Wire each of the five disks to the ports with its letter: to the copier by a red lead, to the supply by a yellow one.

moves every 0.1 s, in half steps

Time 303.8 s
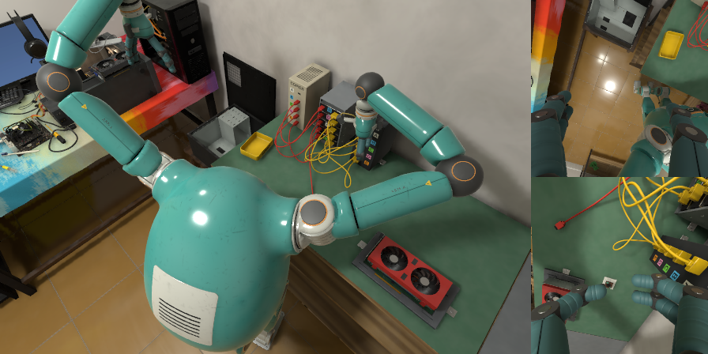C552 R568682406511599494544501590030t500476629i512523631m488523630e598638346 L407627458500600500591500458126t500575645i512426647m488426647e370606405

R537544418497570501500
R538548419500572500500
R539550417500572500500
R537550416500570500500
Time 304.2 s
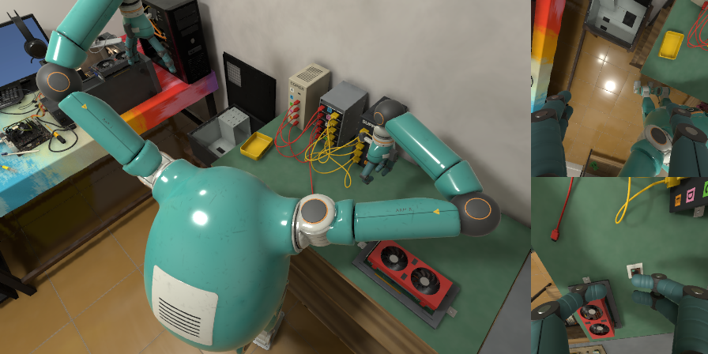C552 R576692387506599489584501554030t500476629i512523631m488523630e598643324 L407627458500600500591500458126t500575645i512426647m488426647e370606405

R536550415500568500500
R533546416500566500500e467518397
R523538419500556500500e462518410
R513530427500544500500e460514420
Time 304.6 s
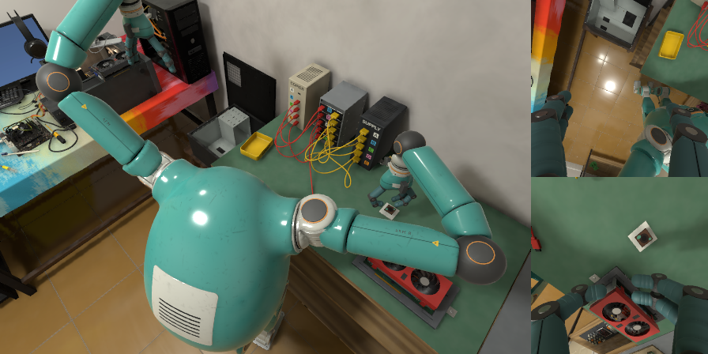C552 R583702369500599488600501508030t500476629i512523631m488523630e591646302 L407627458500600500591500458126t500575645i512426647m488426647e370605405

R507522442500530500500e465512440
R503514462500518500500e474506459
R501506481498510499500
R500502496498502499500
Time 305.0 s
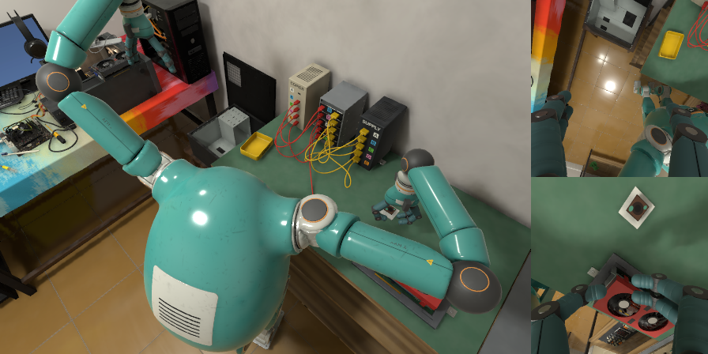C552 R583706359498599487600501491030t500476629i512523631m488523630e585648292 L407627458500600500591500458126t500575645i512426647m488426647e370605405

hold
hold
hold
B499503502
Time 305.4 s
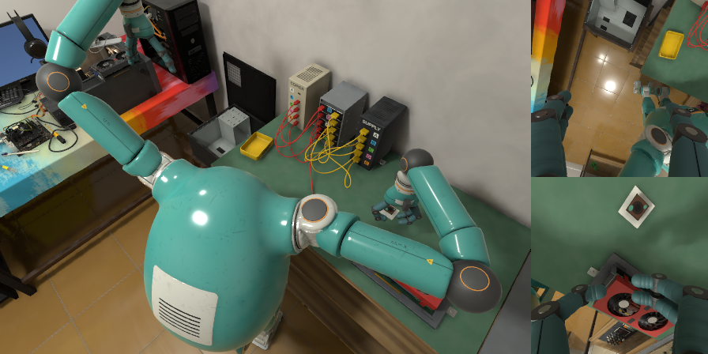C552 R583706360499599487600500491030t500476629i512523631m488523630e586648292 L407627458500600500591500458126t500575645i512426647m488426647e370605405

B496508505
B493515508
B490521511
B487525514
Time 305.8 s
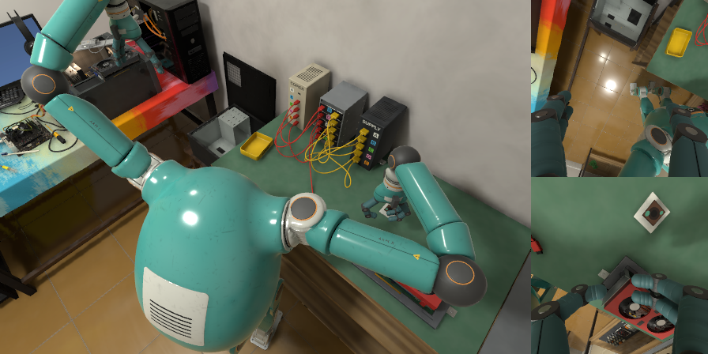C552 R575706363499599487600500494030t500476629i512523631m488523630e580648295 L395627456500600500592501460126t500575645i512426647m488426647e362605402

R498498499 B485528517
B484531518
B484534519
B483535520
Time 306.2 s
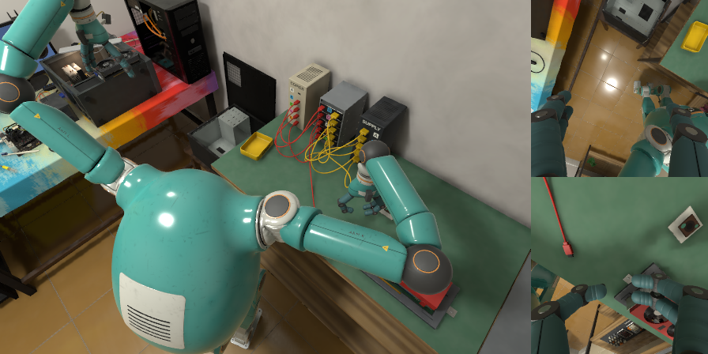C552 R558706369500599487600500500030t500476629i512523631m488523630e567648301 L373627452500600500594501466126t500575645i512426647m488426647e343605396

B483534520
B484532519
B485530517
B486527515
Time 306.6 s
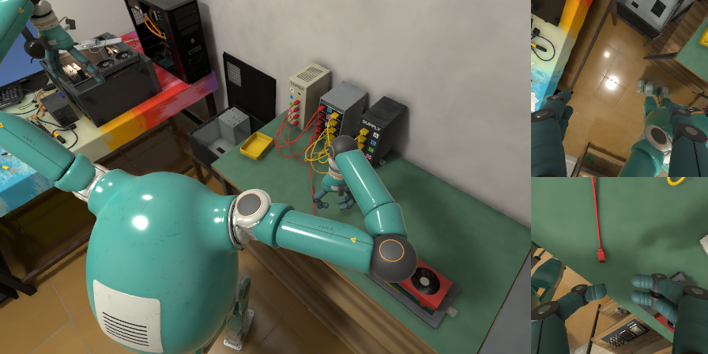C552 R540706374500599487600500506030t500476629i512523631m488523630e553648307 L351627446500600500596500471126t500575645i512426647m488426647e324605389

B489523513
B492518510
B494512507
B497506504
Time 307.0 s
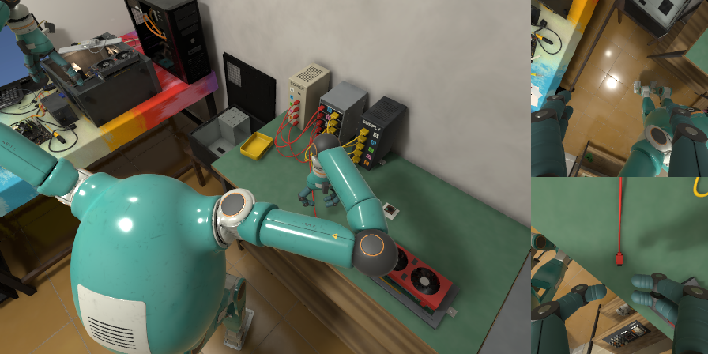C552 R531705376501599487600500509030t500476629i512523631m488523630e545648310 L340627443500600500596500474126t500575645i512426647m488426647e313605384

hold
hold
hold
hold
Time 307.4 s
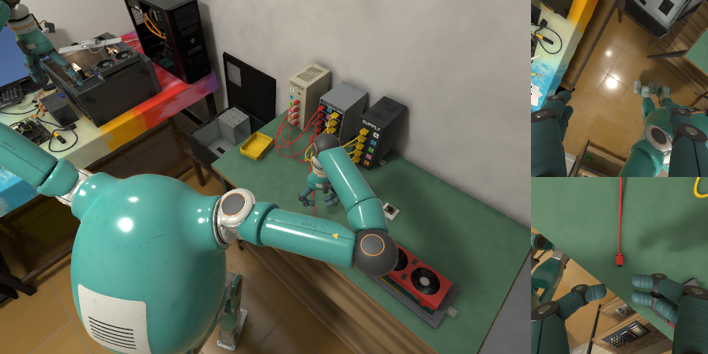C552 R531706376501599487600500509030t500476629i512523631m488523630e545648310 L341627443500600500596500474126t500575645i512426647m488426647e313605384

hold
R504502521t500502500i500498499m500499500
R509508536t500506498i500495498m500496498
R504534517t500502499i500498499m500498499
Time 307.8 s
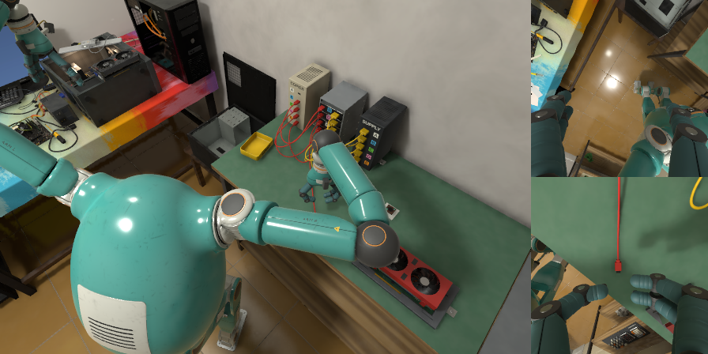C552 R532707380501599487600500509024t500479628i512520630m488521630e547647314 L340627443500600500597500474126t500575645i512426647m488426647e313605384

R494562489t500506498i500495498m500495498
R491572479503498499500t500499501i500501501m500501501
R496568483e497502492
R499552491e500502500
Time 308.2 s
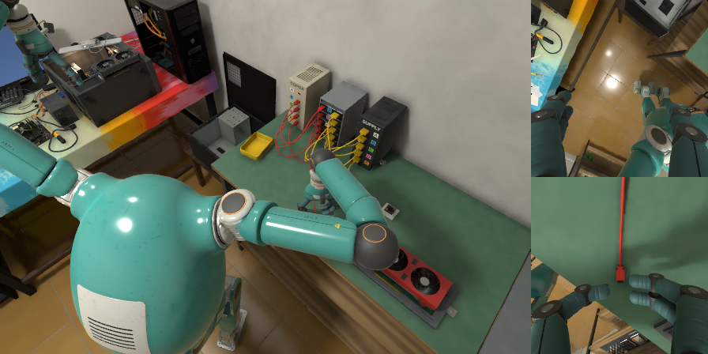C552 R531722377501599488600500509024t500479629i512520630m488520630e546646313 L340626442500600500597500474126t500575645i512426647m488426647e313605384

R499536497t500498501e502502505
R500518500
R499504502
R500500500
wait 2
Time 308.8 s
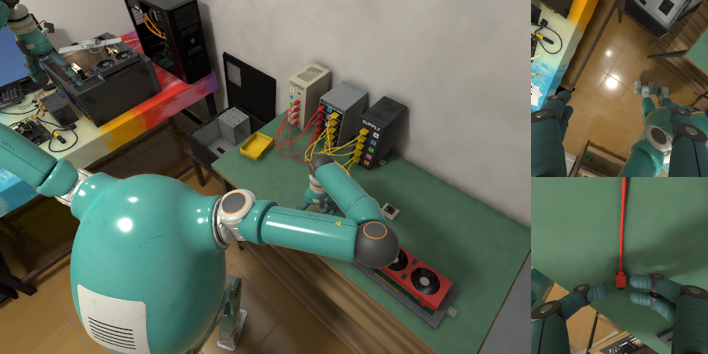C552 R531726376501599488600500510026t500478629i512520631m488521630e546647314 L340627442500600500597500474126t500575645i512426647m488426647e313605384

hold
R502514501500506500500
R502528501500508500500
R503530499500506500500
